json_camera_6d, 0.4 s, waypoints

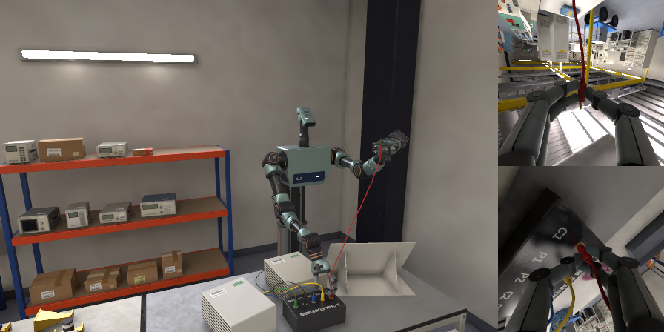R 360 569 1335, 28 92 -28, 85 -38 -37, 0, tips 0 -4 143, 12 16 147, -12 1 142. L 555 -70 1245, -66 25 -71, 75 11 -65, 6, tips 0 13 144, 12 -10 146, -12 -10 145. Base. Camera 939, -2 -98 -19
{"right": {"position": [0.360, 0.569, 1.335], "rotation": [0.446, 0.138, 0.884, 0.850, -0.375, -0.370], "gripper": 0.000, "thumb": [0.000, -0.004, 0.143], "index": [0.012, 0.016, 0.147], "middle": [-0.012, 0.001, 0.142]}, "left": {"position": [0.555, -0.070, 1.245], "rotation": [0.081, 0.963, 0.258, 0.749, 0.112, -0.653], "gripper": 0.006, "thumb": [0.000, 0.013, 0.144], "index": [0.012, -0.010, 0.146], "middle": [-0.012, -0.010, 0.145]}, "base": [0.000, 0.000, 0.000]}

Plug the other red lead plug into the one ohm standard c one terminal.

{"right": {"position": [0.360, 0.567, 1.334], "rotation": [0.447, 0.142, 0.883, 0.850, -0.377, -0.369], "gripper": 0.003, "thumb": [0.000, -0.016, 0.144], "index": [0.012, 0.016, 0.145], "middle": [-0.012, 0.016, 0.145]}, "left": {"position": [0.554, -0.070, 1.246], "rotation": [0.083, 0.963, 0.256, 0.749, 0.110, -0.654], "gripper": 0.000, "thumb": [0.000, -0.008, 0.133], "index": [0.012, 0.011, 0.135], "middle": [-0.012, 0.009, 0.136]}, "base": [0.000, 0.000, 0.000]}
